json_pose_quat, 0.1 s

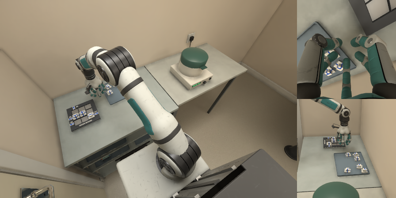R 689 174 82, -1 0 -100, 100 7 -1, 39, tips 0 -28 147, 26 -9 146, 16 22 147, -16 22 147, -27 -9 147. Base. Camera 8 152 790, 52 -29 -80, -49 -87 0
{"arm": {"position": [0.689, 0.174, 0.082], "rotation": [0.004, -0.683, -0.731, 0.001], "gripper": 0.039, "thumb": [0.000, -0.028, 0.147], "index": [0.026, -0.009, 0.146], "middle": [0.016, 0.022, 0.147], "ring": [-0.016, 0.022, 0.147], "little": [-0.027, -0.009, 0.147]}, "base": [0.000, 0.000, 0.000]}

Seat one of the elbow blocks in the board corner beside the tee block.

{"arm": {"position": [0.708, 0.124, 0.075], "rotation": [0.000, -0.679, -0.734, 0.001], "index": [0.027, -0.009, 0.147], "ring": [-0.016, 0.023, 0.147]}}
